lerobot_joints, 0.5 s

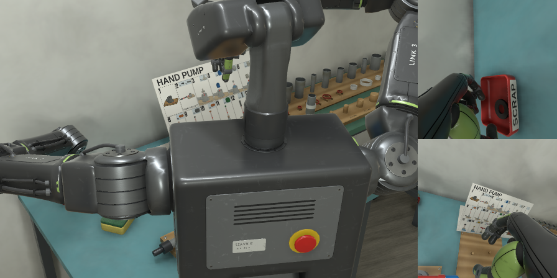R joints 137 23 -102 107 102 -72 80, 416 10 424, -7 11 -99, 99 11 -5, 42, tips 15 18 124, 24 75 126, 7 75 125, -10 40 66, -21 40 59. L joints 68 59 -90 84 46 -48 14, 557 417 38, 1 47 -88, -92 34 17, 27, tips 16 -18 107, 16 -76 108, 6 -44 68, -10 -41 60, -22 -40 54. Torso joints 451. Base. Camera -626 161 902, 84 -10 -53, -12 -99 0
{"right_j1.pos": 137.1, "right_j2.pos": 22.6, "right_j3.pos": -101.7, "right_j4.pos": 106.6, "right_j5.pos": 101.6, "right_j6.pos": -71.7, "right_j7.pos": 80.4, "right_grip.pos": 44, "right_thumb_x.pos": 15.3, "right_thumb_y.pos": 17.9, "right_thumb_z.pos": 124.3, "right_index_x.pos": 23.7, "right_index_y.pos": 75.5, "right_index_z.pos": 125.6, "right_middle_x.pos": 6.6, "right_middle_y.pos": 75.4, "right_middle_z.pos": 124.9, "right_ring_x.pos": -9.7, "right_ring_y.pos": 40.4, "right_ring_z.pos": 65.7, "right_little_x.pos": -21.1, "right_little_y.pos": 39.5, "right_little_z.pos": 59.1, "left_j1.pos": 67.9, "left_j2.pos": 58.5, "left_j3.pos": -90.1, "left_j4.pos": 83.9, "left_j5.pos": 46.3, "left_j6.pos": -47.6, "left_j7.pos": 14.3, "left_grip.pos": 29, "left_thumb_x.pos": 16.2, "left_thumb_y.pos": -17.5, "left_thumb_z.pos": 107.0, "left_index_x.pos": 16.3, "left_index_y.pos": -75.6, "left_index_z.pos": 107.8, "left_middle_x.pos": 6.0, "left_middle_y.pos": -44.4, "left_middle_z.pos": 68.0, "left_ring_x.pos": -10.1, "left_ring_y.pos": -41.4, "left_ring_z.pos": 59.7, "left_little_x.pos": -22.0, "left_little_y.pos": -40.3, "left_little_z.pos": 54.2, "t1.pos": 451.0, "forward.pos": 0.0, "left.pos": 0.0, "turn_left.pos": 0.0}

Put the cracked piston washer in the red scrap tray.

{"right_j1.pos": 137.1, "right_j2.pos": 22.7, "right_j3.pos": -101.8, "right_j4.pos": 106.5, "right_j5.pos": 101.5, "right_j6.pos": -71.7, "right_j7.pos": 80.3, "right_grip.pos": 44, "right_thumb_x.pos": 15.8, "right_thumb_y.pos": 17.8, "right_thumb_z.pos": 124.5, "right_index_x.pos": 23.8, "right_index_y.pos": 75.8, "right_index_z.pos": 125.2, "right_middle_x.pos": 6.6, "right_middle_y.pos": 75.4, "right_middle_z.pos": 124.9, "right_ring_x.pos": -9.8, "right_ring_y.pos": 40.4, "right_ring_z.pos": 65.6, "right_little_x.pos": -20.8, "right_little_y.pos": 39.6, "right_little_z.pos": 59.1, "left_j1.pos": 73.0, "left_j2.pos": 71.0, "left_j3.pos": -86.7, "left_j4.pos": 102.0, "left_j5.pos": 50.3, "left_j6.pos": -57.3, "left_j7.pos": 12.7, "left_grip.pos": 27, "left_thumb_x.pos": 15.9, "left_thumb_y.pos": -18.4, "left_thumb_z.pos": 106.5, "left_index_x.pos": 16.0, "left_index_y.pos": -75.3, "left_index_z.pos": 107.8, "left_middle_x.pos": 6.0, "left_middle_y.pos": -43.1, "left_middle_z.pos": 74.5, "left_ring_x.pos": -10.1, "left_ring_y.pos": -41.3, "left_ring_z.pos": 64.6, "left_little_x.pos": -21.7, "left_little_y.pos": -39.6, "left_little_z.pos": 58.2, "t1.pos": 451.0, "forward.pos": 0.1, "left.pos": 0.0, "turn_left.pos": 0.0}
